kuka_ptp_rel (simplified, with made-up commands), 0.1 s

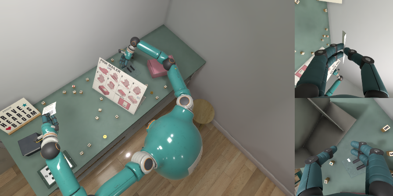R joints 94 62 -52 57 106 -85 60, 661 -271 949, 13 46 -88, 73 -65 -23, 34, tips 0 -26 146, 12 25 146, -12 25 147. L joints 148 105 -105 96 -62 45 2, 607 366 1213, 78 -40 -48, 51 -4 86, 0, tips 0 8 145, 12 -6 147, -12 -6 146. Torso joints 413. Base. Camera 117 335 2133, 16 -39 -91, -78 -61 12

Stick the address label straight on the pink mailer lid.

R: PTP_REL {A1 -0.02, A2 0.05, A3 0.02, A4 0.09, A5 0.01, A6 0.01, A7 0.03}
R: GRIP(34.3)
L: PTP_REL {A1 0.05, A2 0.03, A3 0.21, A4 0.35, A5 -0.37, A6 0.07, A7 0.55}
L: SET_index({index_x 0.0, index_y 0.4, index_z -1.2})
